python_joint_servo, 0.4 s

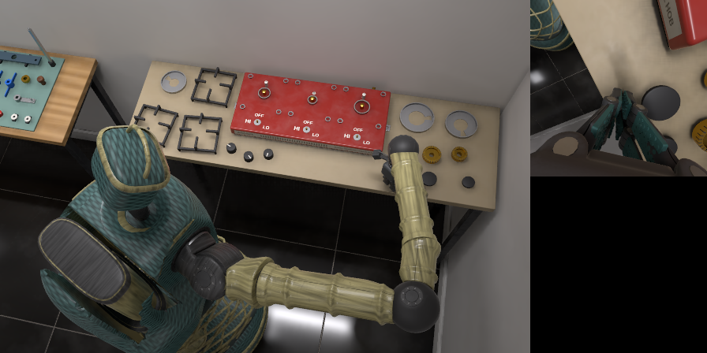R joints 132 64 41 112 -77 -75 -39, 660 -418 847, 0 0 -100, 98 -22 0, 4. Torso joints 507. Base. Camera -60 -636 2482, 27 31 -91, 63 -77 -8
arm.servo_j([2.301, 1.113, 0.710, 1.949, -1.351, -1.302, -0.676])
arm.gripper.move(0.004)
torso.move(0.507)
base.move(0.000, 0.000, 0.000)

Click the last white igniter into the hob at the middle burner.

arm.servo_j([2.317, 1.094, 0.721, 1.946, -1.325, -1.316, -0.685])
arm.gripper.move(0.000)
